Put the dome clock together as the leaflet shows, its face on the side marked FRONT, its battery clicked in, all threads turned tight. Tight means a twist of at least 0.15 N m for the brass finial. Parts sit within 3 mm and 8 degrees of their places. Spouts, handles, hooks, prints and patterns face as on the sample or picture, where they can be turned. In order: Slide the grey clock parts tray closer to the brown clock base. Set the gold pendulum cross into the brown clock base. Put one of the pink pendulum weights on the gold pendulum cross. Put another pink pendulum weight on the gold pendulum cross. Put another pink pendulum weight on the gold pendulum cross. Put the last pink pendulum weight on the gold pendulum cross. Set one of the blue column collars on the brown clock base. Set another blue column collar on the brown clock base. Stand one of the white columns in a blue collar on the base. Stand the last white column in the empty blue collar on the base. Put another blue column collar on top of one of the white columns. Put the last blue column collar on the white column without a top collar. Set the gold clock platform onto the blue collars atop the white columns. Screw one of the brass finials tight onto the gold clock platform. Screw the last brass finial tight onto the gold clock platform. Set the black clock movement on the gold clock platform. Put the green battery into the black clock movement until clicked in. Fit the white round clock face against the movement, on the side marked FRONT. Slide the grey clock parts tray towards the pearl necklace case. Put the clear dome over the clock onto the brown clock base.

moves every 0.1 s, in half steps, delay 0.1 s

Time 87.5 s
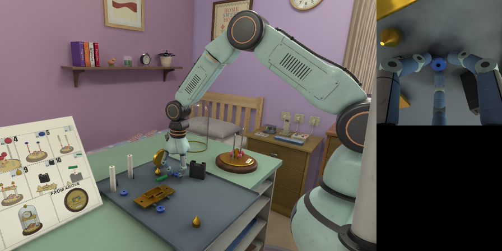C516 R490612455500600500600500500028t500479647i519511646m480512646e540484425

Rt500505500i496498500m504497500
Rt500501500i496498500m501499500
Ri498499500m499500500
Rt500504498i496498498m505497498
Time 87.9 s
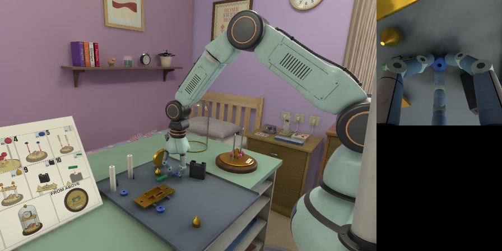C516 R490612455500600500600500500022t500482647i516509647m483510647e540484425

Rt500508497i493496496m509494496
Rt500508497
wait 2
R500484500
R502464500
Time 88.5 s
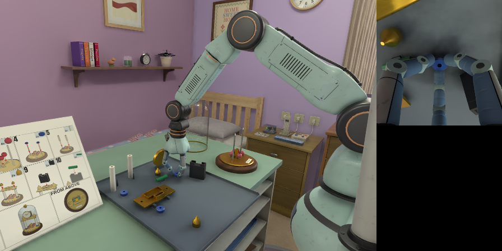C516 R490611455500600500600500500014t500486646i513507645m486508646e540483424

R510440502500498500500m505497498
R521424506498496500500t500502499i497498499m503499499
R538420514498494500500t500500502i502501503m499501503
R532452511i502501503
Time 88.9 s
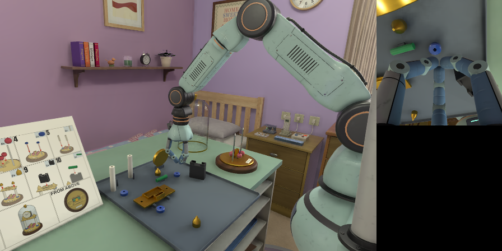C516 R493598456500600499600500502004t500490644i508505643m491505643e545476422

Rt500500502i501501503m499500503
Rt500503501i498499501m503498501
R498500500t500504500i497498500m504498500
Rt500504500i496498500m505497500
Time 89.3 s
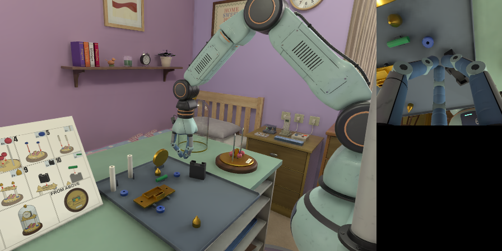C516 R496594457500600499600500503003t500492646i509505646m492505647e550472421

Rt500500501i501500500m501500500
R500494500t500484500i512507500m487507499
R498488500500498500500t500479500i517510500m482510499
R494494499
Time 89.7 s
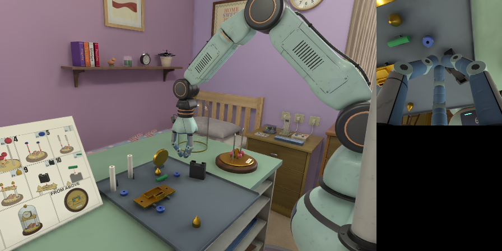C516 R496592457500600499600500504022t500480647i516510646m484509646e550471421

R491508496500498500500
R487520495500496500500
R485528495
R483526494502498500500
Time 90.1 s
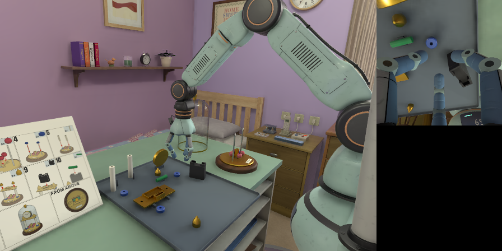C516 R494595456500600499600500506041t500472647i525515647m475514646e548473421

R481518492502496500500
R485518493
R491528496500498500500
R496530499500498500500
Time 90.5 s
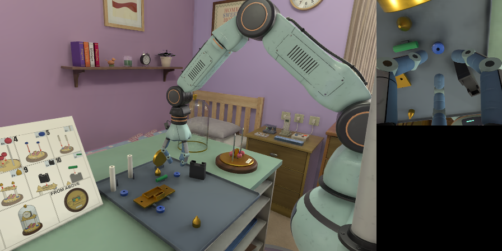C516 R490601455501600500600499508042t500472647i525515647m475515646e544477422

R498524500500498502500
R500516500500498502500
hold
hold
